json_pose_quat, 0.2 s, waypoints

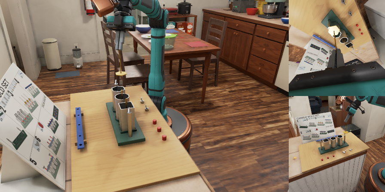R 620 -192 293, 45 -12 -89, 26 96 1, 3. Base. Camera 1549 -106 537, -89 1 -45, 2 100 -1
{"arm": {"position": [0.620, -0.192, 0.293], "rotation": [0.238, 0.131, 0.962, -0.028], "gripper": 0.003}, "base": [0.000, 0.000, 0.000]}

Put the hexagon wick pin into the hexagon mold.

{"arm": {"position": [0.668, -0.202, 0.290], "rotation": [0.238, 0.111, 0.965, -0.023], "gripper": 0.000}}
